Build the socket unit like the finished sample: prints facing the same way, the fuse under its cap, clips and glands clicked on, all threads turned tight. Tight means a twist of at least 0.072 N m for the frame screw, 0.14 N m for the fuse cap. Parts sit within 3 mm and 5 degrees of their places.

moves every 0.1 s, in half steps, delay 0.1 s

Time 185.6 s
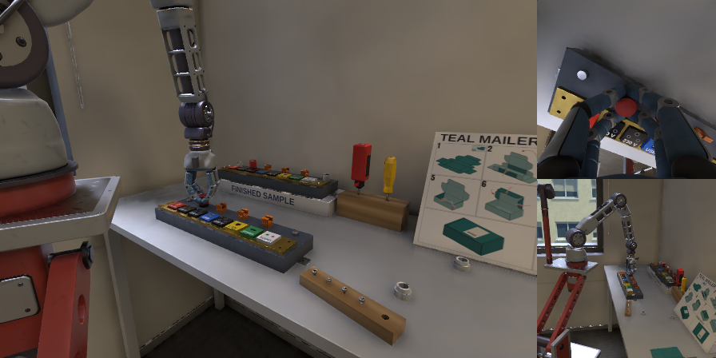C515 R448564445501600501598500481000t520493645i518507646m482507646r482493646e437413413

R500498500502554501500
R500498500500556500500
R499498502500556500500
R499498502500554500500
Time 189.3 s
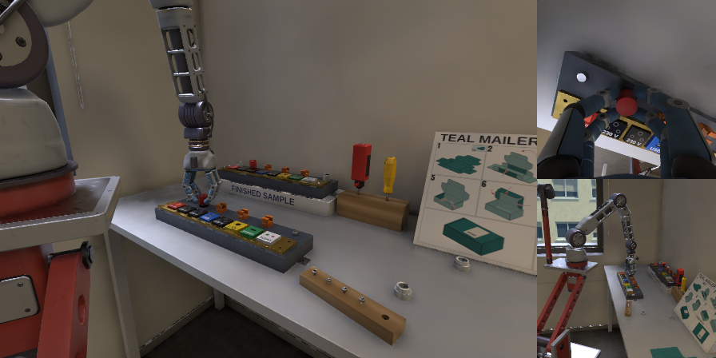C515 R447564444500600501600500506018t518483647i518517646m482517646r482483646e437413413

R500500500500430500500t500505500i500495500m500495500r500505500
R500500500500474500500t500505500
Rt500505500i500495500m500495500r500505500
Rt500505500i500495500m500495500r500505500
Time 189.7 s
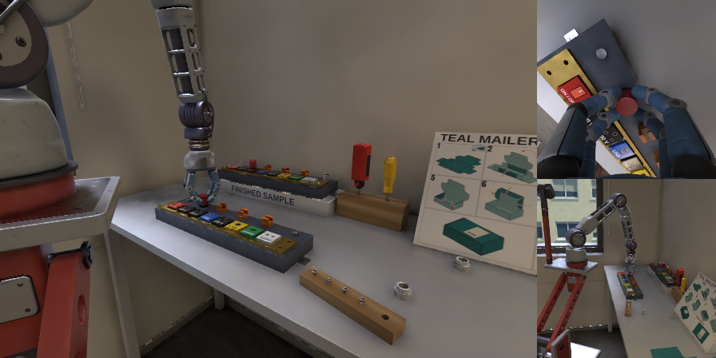C515 R447564444500600501589499546010t518488647i518514647m482513647r482487646e437413413

Rt500506500i500500499m500495500r500505500
Rt500506500i500501500m500495500r500505500
Rt500506499m500494500r500505500
Rt500504498i500498499m500497498r500502499
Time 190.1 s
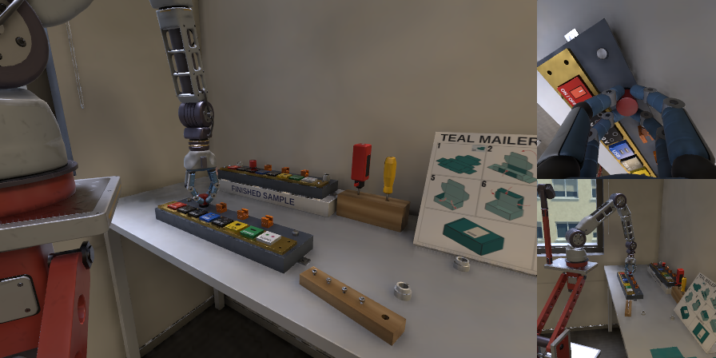C515 R447564444500600501589499546007t519491648i518514647m482510647r482491647e437413413

Rt500508496i500490496m500490495r500508496
Rt499513493i500483493m500483491r500515492
Rt499515492i500480491m500480490r500519490
Rt499510495i500487495m500487494r500512494
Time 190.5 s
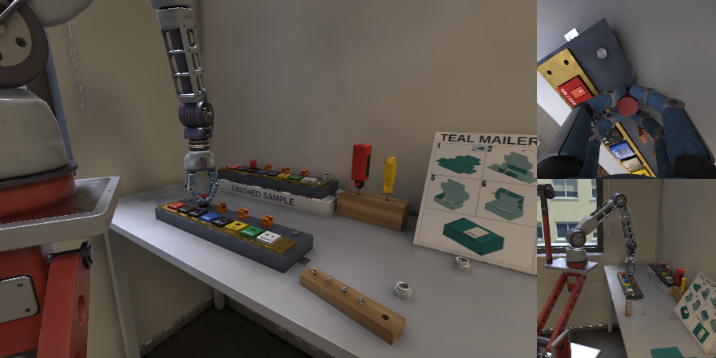C515 R447564444500600501589499546001t519493646i518511646m482507646r482494646e437413413

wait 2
R502498501500522500500
R502498501500544500500
R502498501500552500500t499511495i500487494m500486494r500513494
R502498501500554500500t499512494i500485493m500485492r500515492
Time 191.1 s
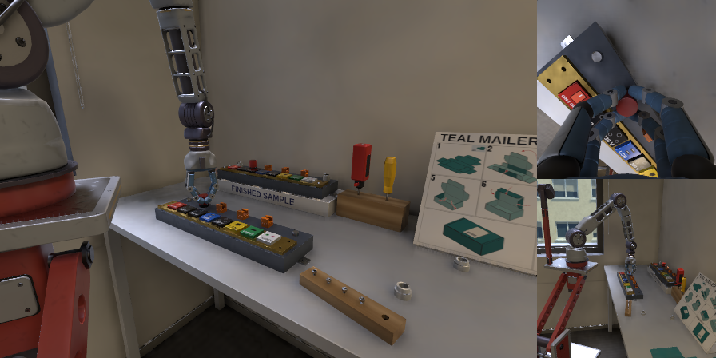C515 R447564444500600501596500527001t519493646i518510646m482507646r482494646e437413413

R502498501500554500500t499514493i500483492m500483491r500517491
R502498501500554500500m500482491r500518491
R502498501501554498500i500483492
R502498501501554498500
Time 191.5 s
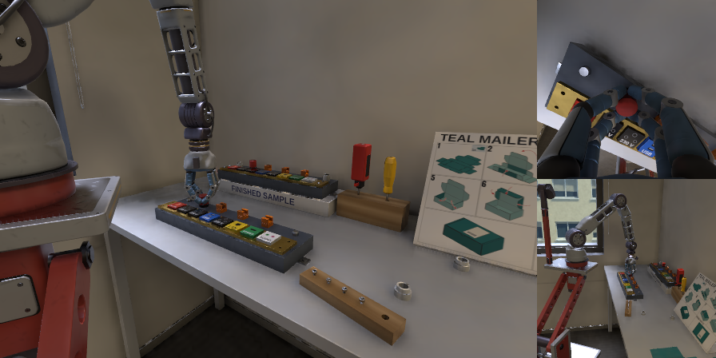C515 R447564444500600501599500488000t519493646i518510646m482506646r482494646e437413413

R502498501500554500500
R502498501500556500500
R502498501500556500500
R502498501502554501500
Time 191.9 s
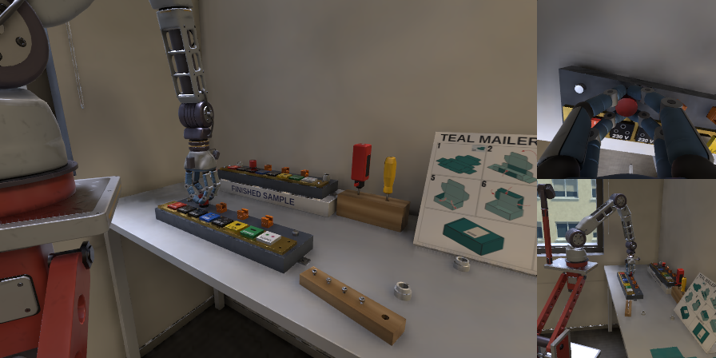C515 R447564444501600501587500451000t519493646i518509645m482507646r482494646e437413413

R502498501502554501500
R502496501500554500500
R502496501500542500500
R500500500500498500500
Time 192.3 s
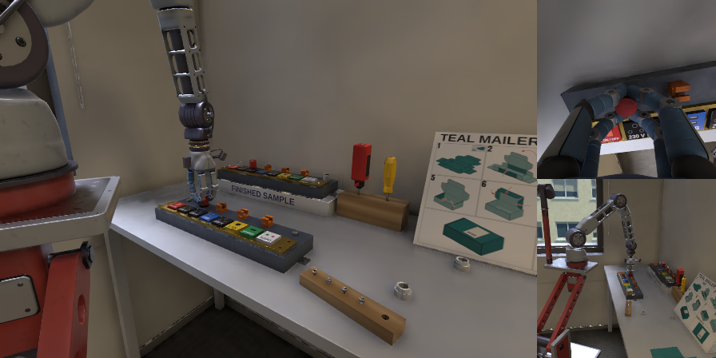C515 R447564444500600501563501422000t520495646i518507645m482507646r482495645e437413413

hold
hold
hold
hold
Rt499511495i500485492m500482490
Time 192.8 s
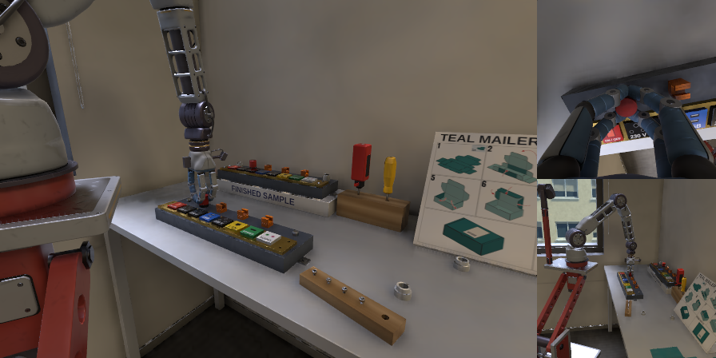C515 R447564444500600501566501425000t520498645i518508645m482507646r482494646e437413413

Rt499507496i500489494m500486492r500513493
Rt499495500i500499499m500498498r500501498
Rt499484501i500510501m500510500r500489500
Rt499483502i500513502m500513501r500486501
Rt498483502i500514502m500514501r500485502
Rt499493501i500508501m500508501
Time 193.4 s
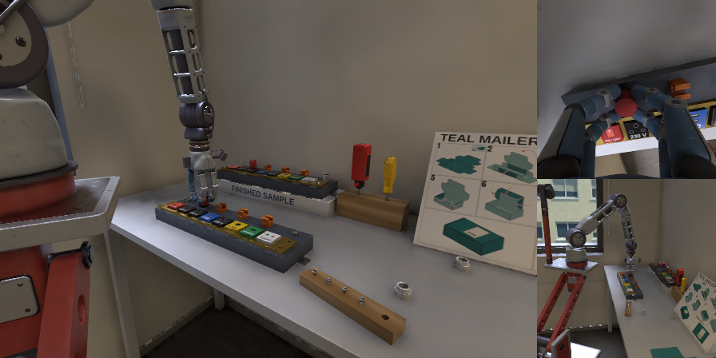C515 R447564444500600501566501425022t519480646i518519646m482518646r482482646e437413413

Rt499499500i500502500m500502500r500497500
Ri500499500r500501500
R500490500m500499500
R500478500501500498500t500501500
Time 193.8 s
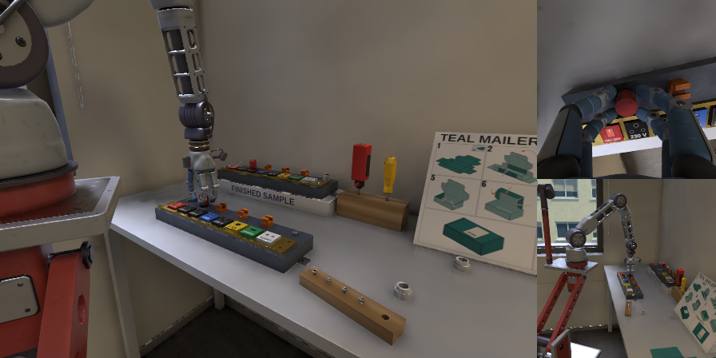C515 R447564445500600501566501425025t518479646i518521647m482521646r482479646e437413413

R504462493
R512450486
R521456476
R527476467
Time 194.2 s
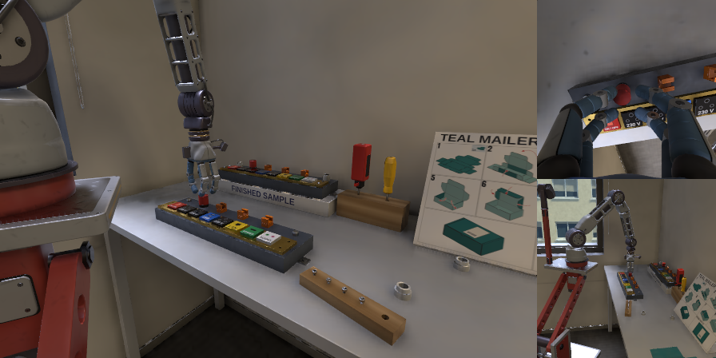C515 R450555442501600502566501425024t518480646i518520647m482520646r482480646e437405406

R525490469
R519496479
R509498489
hold
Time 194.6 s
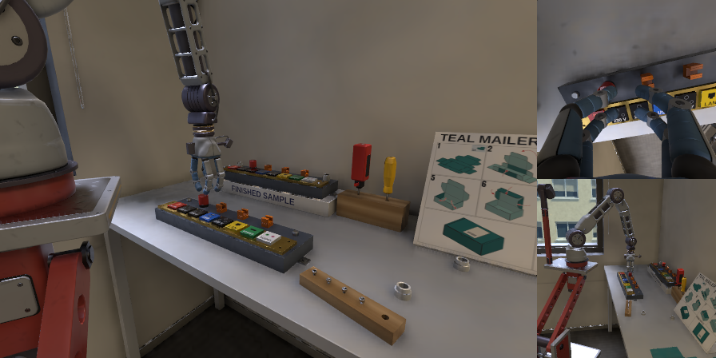C515 R454553437501600502566501425024t518480646i518520647m482520646r482480646e440403403

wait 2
Rt500499501i500501501m500501501r500499501
Rt500489503i500510503m500510503r500489503
Rt500471505i500529505m500529505r500471505
Rt500457501i500544501m500544501r500456501
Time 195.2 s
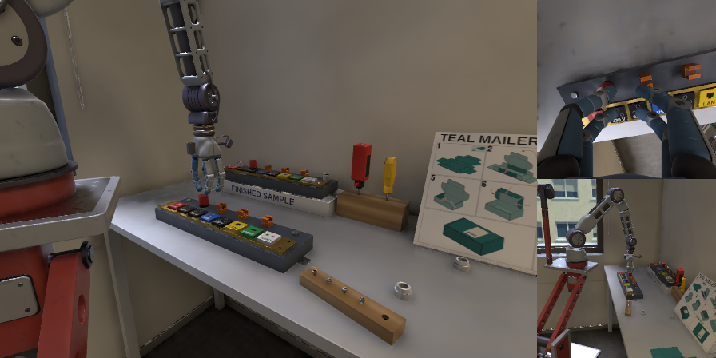C515 R454553437501600501566501425037t518473649i518526649m482526649r482474649e440403403

Rt500461497i500542497m500542497r500458497
Rt500475495i500527495m500527495r500473495
Ri500512496r500488496
hold
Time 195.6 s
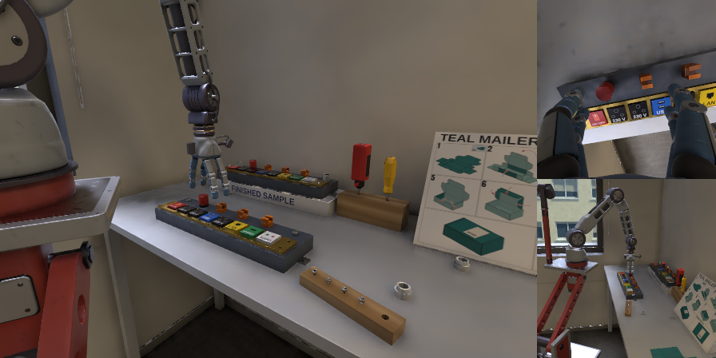C515 R454553437501600501566501425126t518428647i518572648m482572648r482428648e440403403

hold
hold
R511490488500494500500t500507500i500498500m500498500r500502500
R523482472500488500500t500511500i500494500m500494500r500506500
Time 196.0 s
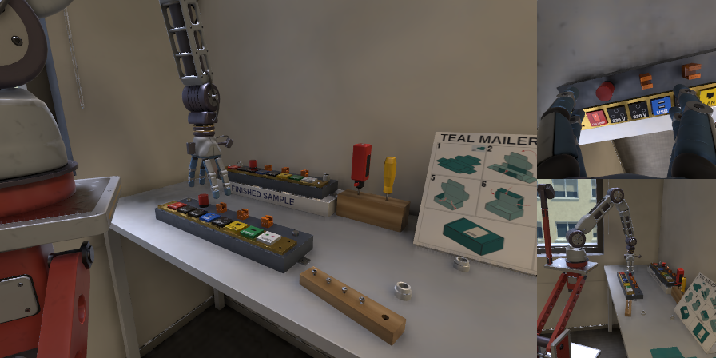C515 R454553437501600501567500425126t518426646i518574647m482574647r482426647e440403402

R544478448500480500500t500512500i500491500m500491500r500509500
R563482427500472500500t500509500i500490500m500490500r500510500
R577486409500466500500t500506500i500490500m500490499r500510500
R581492403500460500500t500504500i500490500m500490499r500510500
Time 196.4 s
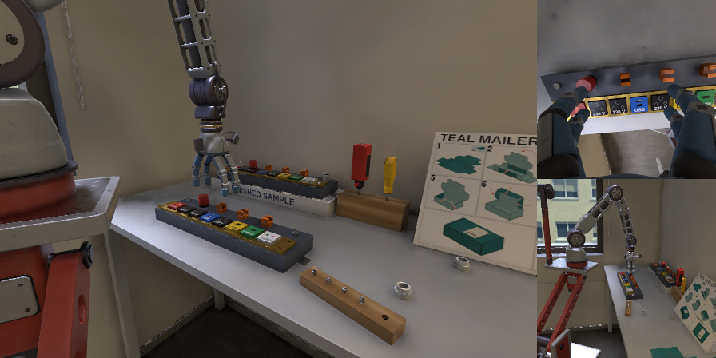C515 R465549424501600502578501438106t518441647i518563647m482562647r482437647e449398392

R582494401498456499500t500504500i500490500m500490500r500511500
R582496401498456499500t500505500i500489500m500490500r500511500
R584500402498454499500t500506499i500489499m500489499r500511499
R582504401498452499500t500507500i500489495m500489495r500511495
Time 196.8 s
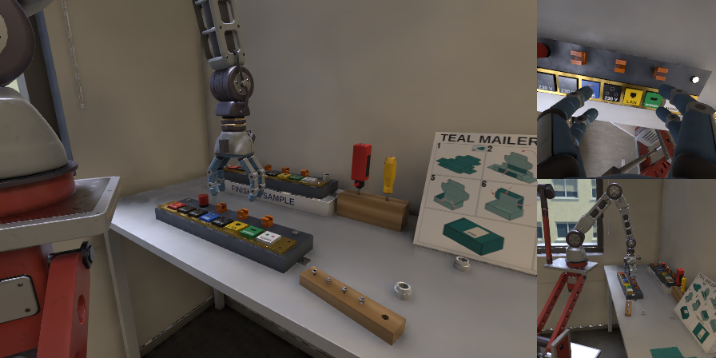C515 R483548403500600502594500465087t518447647i518550647m482550647r482451647e462396378

R582506401498452499500t500508500i500489490m500489490r500511490
R584508402498452499500t500508498i500490487m500490487r500511487
R584510402499450497500t500508494i500490489m500490489r500510489
R584510402499450497500t500508490i500491493m500490493r500509493
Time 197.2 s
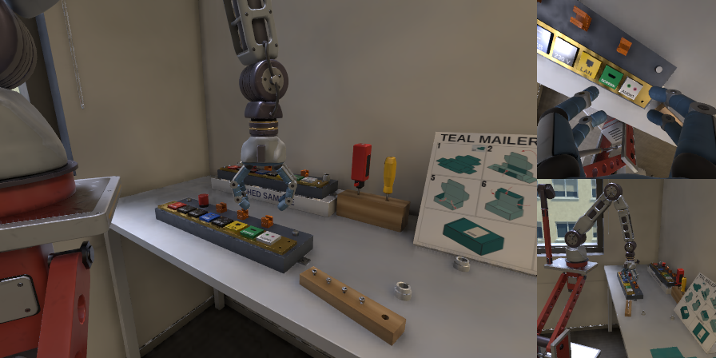C515 R501549382500600501600500500061t518457645i518534635m482534635r482466635e474398364

R582514401498452499500t500509488i500490497m500490497r500510497
R581518403498454499500t500509490i500490499m500490499r500510499
R580522404498454499500t500509494i500489500m500490500r500511500
R582528405498456499500t500507498i500495500m500495500r500505500
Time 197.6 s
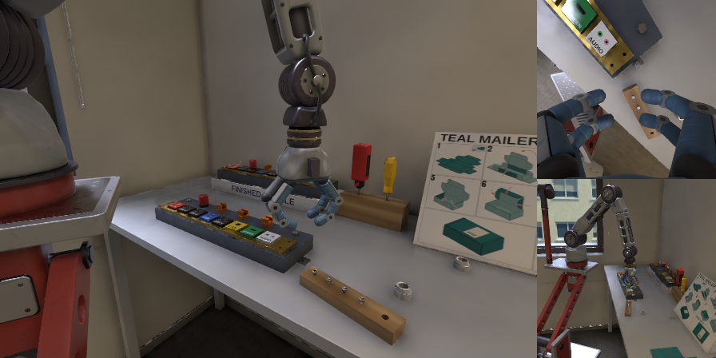C515 R519552361501600501594499534037t518469632i518523631m482522630r482478630e485404349

R580536409498458499500t500506500i500495500m500495500r500504500
R574544414498462499500t500505500r500502500
R557552432498468499500t500506500r500502500
R539556452500476500500t500506500
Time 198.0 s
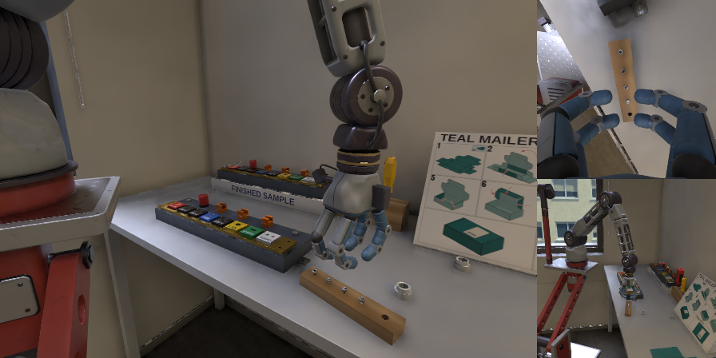C515 R536561342500600501580499560024t518477631i518517631m482516630r482483630e496414338

R521546476501484498500t500506500
R507532493499492497500t500502499i500497499m500497499r500503499
R500516500t500504497i500491496m500492496r500509496
Rt500501500i500499500m500499500r500501500
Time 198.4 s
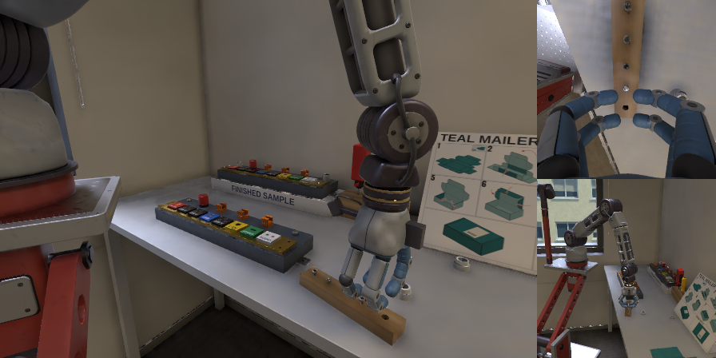C515 R539570337501600501573499568016t518483630i518515630m482514630r482485630e501421335

Ri500503501m500503501r500497501
Rm500505502r500495502
hold
hold
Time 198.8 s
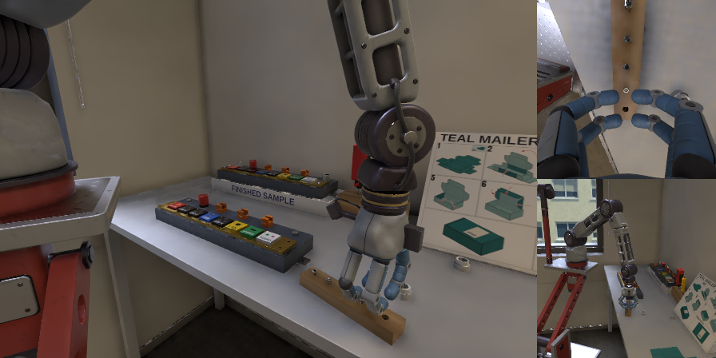C515 R539570337501600501573499568015t518484631i518515630m482516630r482485630e501421335

hold
R500512500
R501522498
R501526498
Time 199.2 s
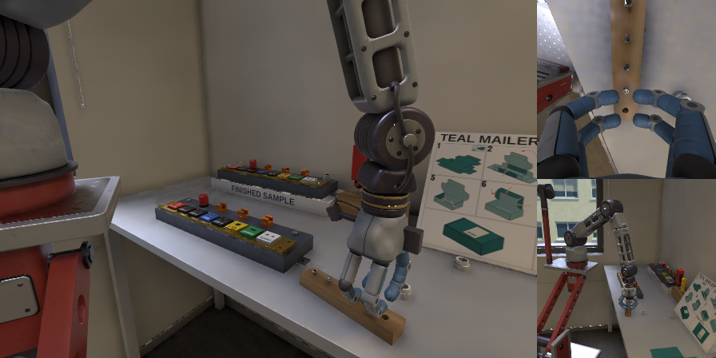C515 R539572337501600501573499568016t518484631i518516630m482516630r482484630e502423335

R500524500
R502518501
R500512500
hold
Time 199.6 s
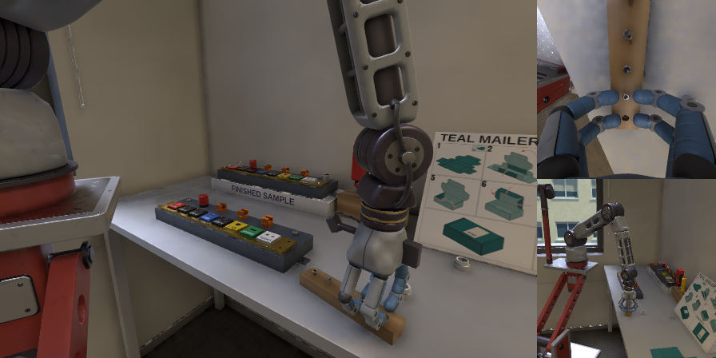C515 R540575337501600501573499568016t518484630i518516630m482516630r482484630e504426335

hold
Rt500502501i500499501m500499501r500501501
Rt500505501i500496501m500496501r500504501
hold
Rt500504500i500495500m500495500r500505500
Rt500503500i500495500m500495500r500505500
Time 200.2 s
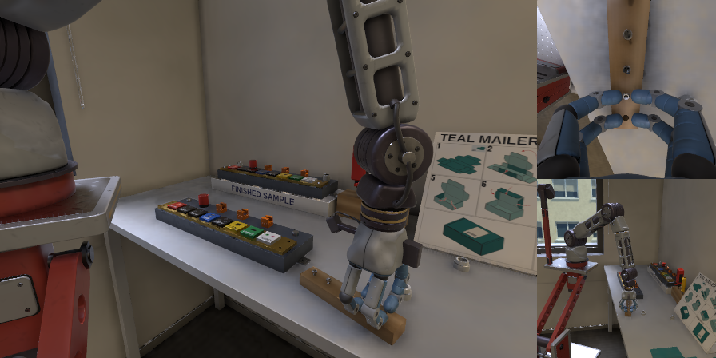C515 R540575337501600501573499568008t518489630i518513631m482513631r482488630e504425335

Rt500498500i500499500m500495500r500505500
Ri500501500m500495500r500504500
Rm500495500r500504500
Rt500501500i500498500m500499500r500501500
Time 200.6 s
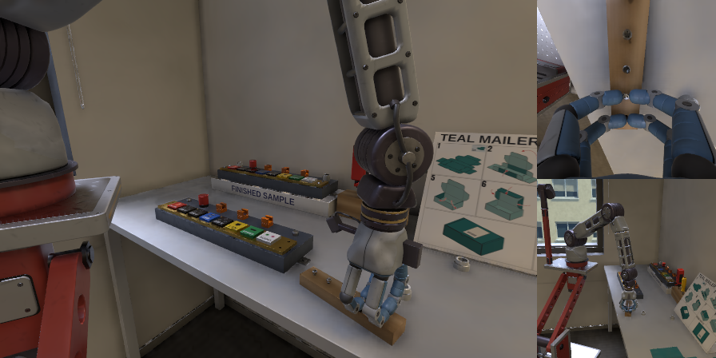C515 R540575337501600501573499568007t518488630i518511630m482507630r482493630e504426335

Rt500503499i500495498m500498498r500503498
hold
R500502500m500497499
R500498500m500497499
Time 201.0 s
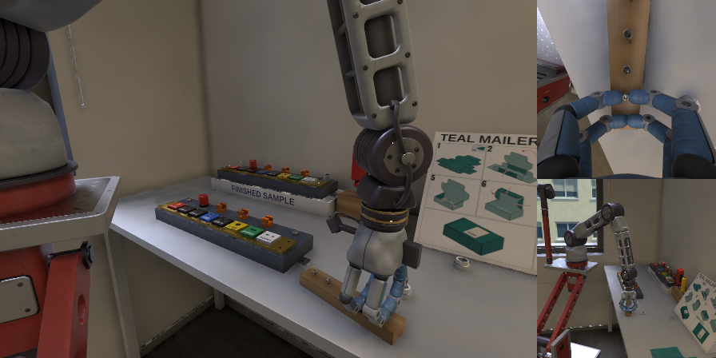C515 R540576337501600501573499568005t518489629i518510629m482507629r482494629e504426335

R499492502i500497499
R499486502
R498474503
R494462508
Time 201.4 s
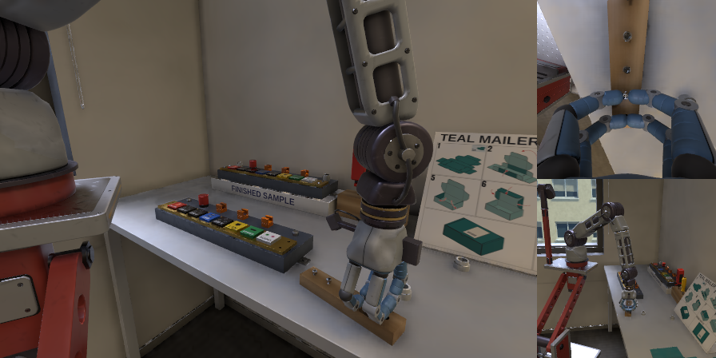C515 R540573337501600501573499568005t518489630i518510630m482507630r482494629e502423336

R483454525
R469454547
R455460571
R446470589
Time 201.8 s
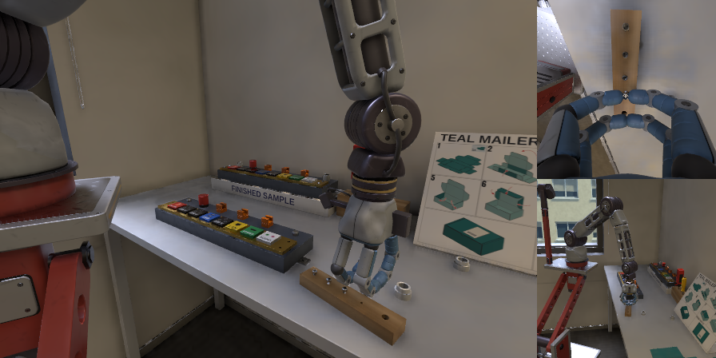C515 R535564344501600501573499568005t518489630i518510630m482507630r482494629e496414342

R440482597
R438492598
R441502593
R445510586
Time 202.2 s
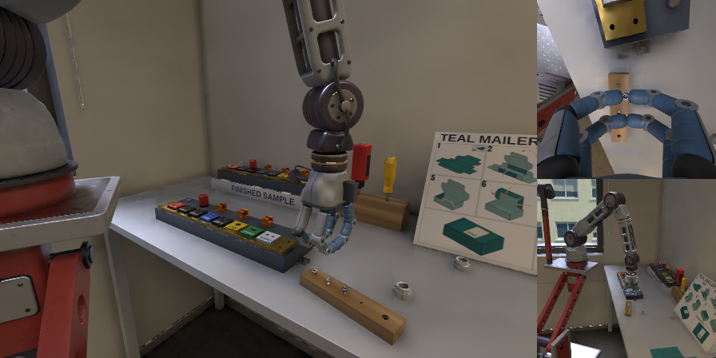C515 R522561365501600500573499568005t518489630i518510630m482507630r482494629e489410357

R457516568
R470522549
R485524526
R493520510
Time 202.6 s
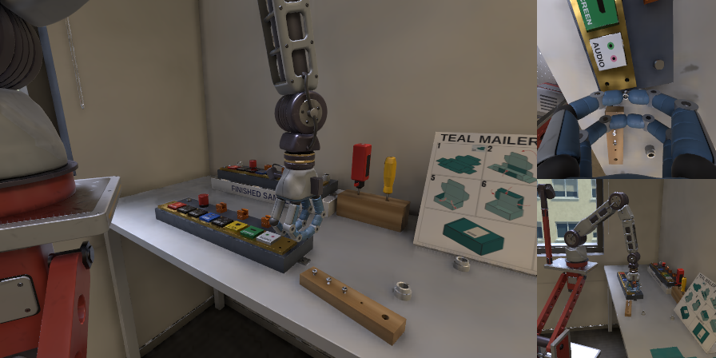C515 R513565378501600501573499568005t518489630i518510630m482507630r482494629e488412367

R499510502
hold
hold
hold
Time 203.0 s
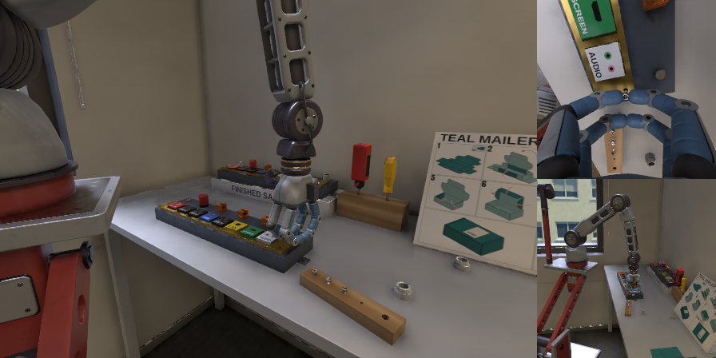C515 R513567379501600501573499568005t518489630i518510630m482507630r482494629e488413367

hold
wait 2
R500502500
R500504500
R500506500
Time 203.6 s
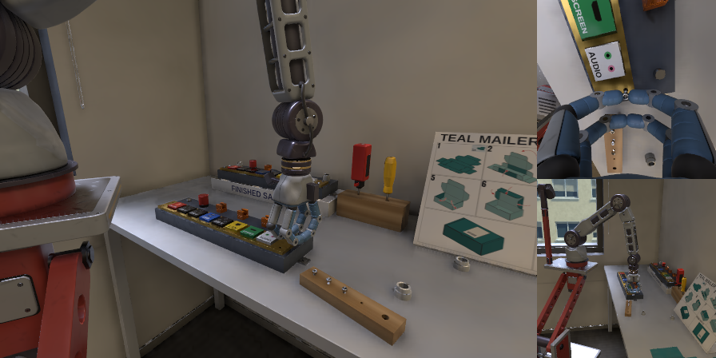C515 R513567379501600501573499568005t518489630i518510630m482507630r482494629e489414367

R500508500
R500508500
R500506500
R500506500
